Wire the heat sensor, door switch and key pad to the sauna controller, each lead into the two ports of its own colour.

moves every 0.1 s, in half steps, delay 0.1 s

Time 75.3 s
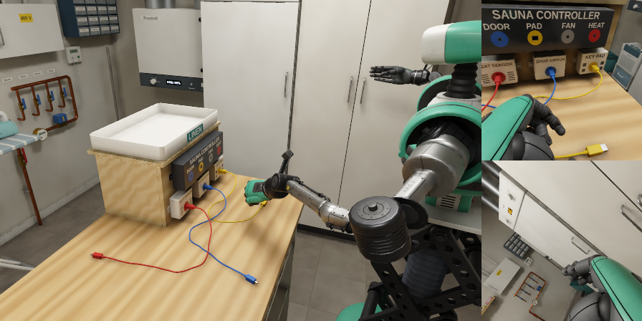C526 R650565616400501499499502600096t515488623i521606624m504606625r487607622l472604602e729620535 L519648489522578559594500466020t515478624i515429625m506456574r490460566l479461560e565594376

hold
hold
hold
L502508512
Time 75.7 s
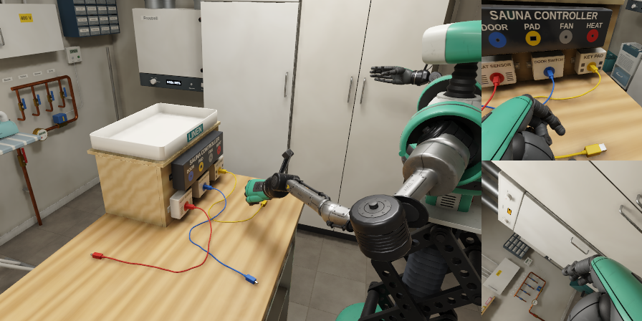C526 R651565616400501499499502600096t515488623i521606624m504606625r487607622l472604602e729620535 L519647489522578559594500465020t515478624i515429625m506456574r490460566l479461560e566594376

L507518528500502500500
L511530544500504500500
L509536550500506500500
L509540544500506500500
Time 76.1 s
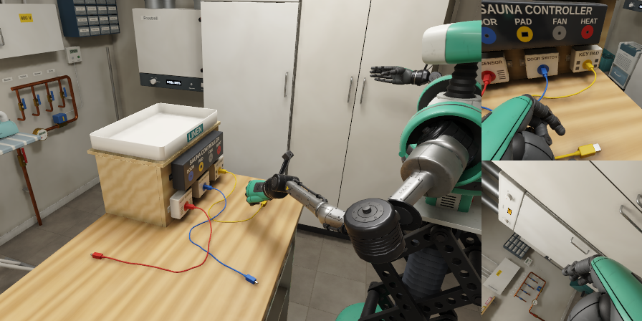C526 R651565616400501499499502600096t515488623i521606624m504606625r487607622l472604602e729620535 L520652496523577559593500463020t515478624i515429625m506456574r490460566l479461560e563602382

L507540534500504500500
L505538522
L504534510
L502524504
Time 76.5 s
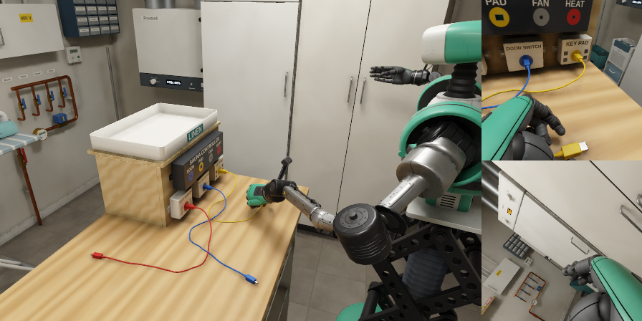C526 R651565616400501499499502600096t515488623i521606624m504606625r487607622l472604602e729620535 L522661503525577558592500461020t515478624i515429625m506456574r490460566l479461560e563608388

L502514502
L502508500
hold
Lt499500500
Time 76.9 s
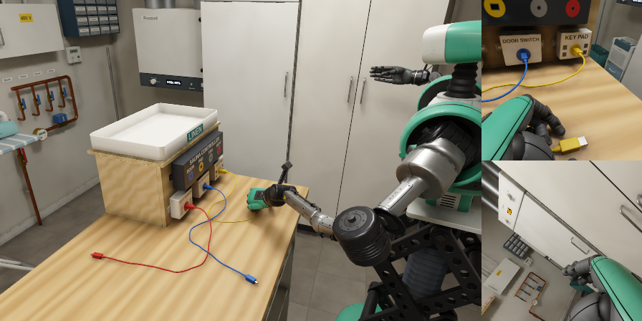C526 R651565616400501499499502600096t515488623i521606624m504606625r487607622l472604602e729620535 L522663503525577558592500461019t516477624i515429625m506456574r490460566l479461560e563609388

hold
Lt498500500
L500506500
L500508500t498501500i500501501
hold
L500508500t497500500
Lt497500500
hold
Lt498497500i500505500
L500504500t499495500i500507500
L500500500
Lt499495500i500508499
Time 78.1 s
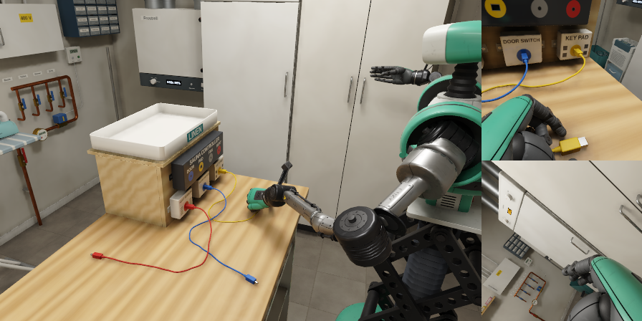C526 R651565616400501499499502600096t515488623i521606624m504606625r487607622l472604602e729620535 L522663503525577558592500461015t516475625i516433626m506456574r490460566l479461560e563609388

Lt499495500i500508499
Lt499495500i500507500
Lt499495500i500505500
L500500500t499494500i501506500
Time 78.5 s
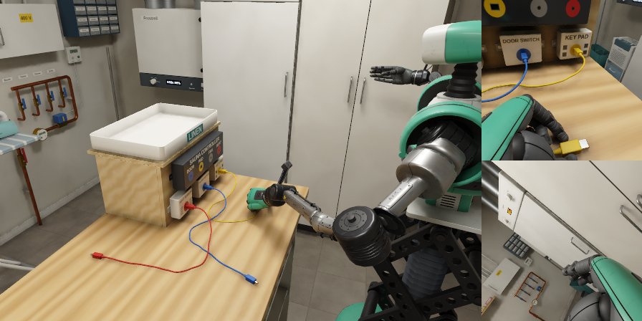C526 R651565616400501499499502600096t515488623i521606624m504606625r487607622l472604602e729620535 L522663503525577558592500461007t516471625i516441626m506456574r490460566l479461560e563609388

Lt499493498i501507498
Lt501483494i503517493m501500497r500500498l500500498
L500500500t502473489i505526487r500500497
L500488500t501478492i504520491m500500497l501500497
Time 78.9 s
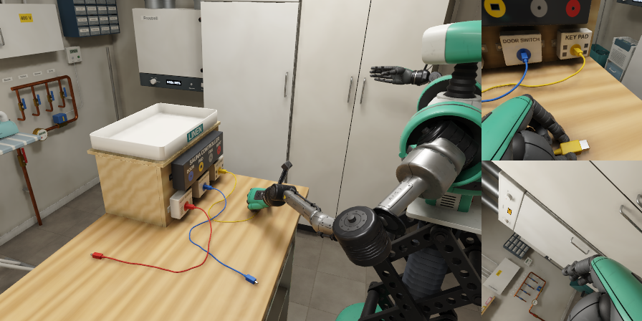C526 R651565616400501499499502600096t515488623i521606624m504606625r487607622l472604602e729620535 L522663503525578558592500461004t516469625i516444626m506456573r490460565l479461559e563609388

L500472500t500487496i502512495m500500497r500500497
L500454500500496500500m500500497r500500497l501499497
L502444498500488500500t501488496m500500497r500500497
L502444498500472500500m500500497r500500497l500500498
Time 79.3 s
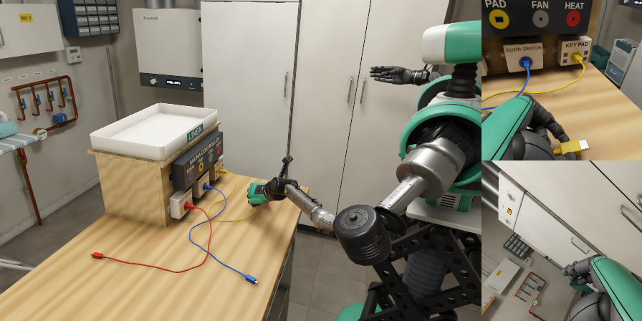C526 R651565616400501499499502600096t515488623i521606624m504606625r487607622l472604602e729620535 L522656503523577559593500463004t515469624i516443625m506456569r490460561l479460555e563607387

L502448498500460500500m500500497r500500497l500500498e506510500
L498448500500454500500t501486496i502513495m500500497l500500498e502516510
L494450498500452500500t502483495i503516494m500500497r500499498l500499498e499520522
L488454496500452500500t502480493i503519492m500500497
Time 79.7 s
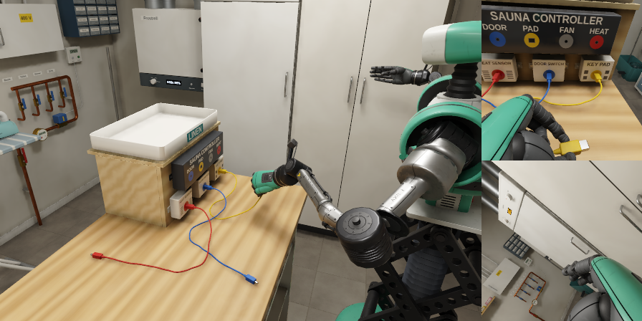C526 R651565616400501499499502600096t515488623i521606624m504606625r487607622l472604602e729620535 L521644502502578563600500496004t515469624i516444625m506456565r491460558l479460553e564610388

L482456496500452500500t503477492i504521490r499499499l500499499
L478460495500452500500t503475491i505524489m500499498r499499499l500499499
L474462495498452500500t503473489i505526487
L470466495498452500500r500499499l500499499
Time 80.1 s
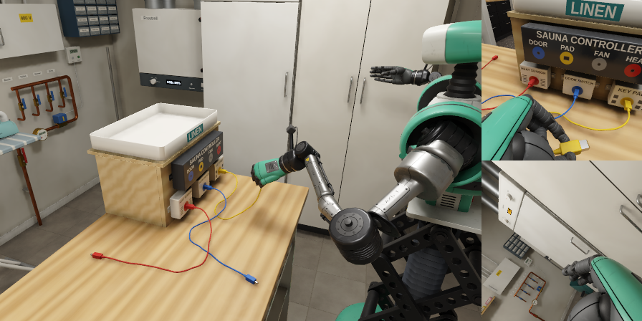C526 R651565616400501499499502600096t515488623i521606624m504606625r487607622l472604602e729620535 L516636501483577561596500527004t516469624i516444625m507455563r490459557l478459552e563614394

L466468495500452500500r500499499e482512566
L466472493500452500500r500498499e482506566
L464474493498452500500t503476491i504523489e484504570
L462474495498452500500t503475490i504525488e486500574
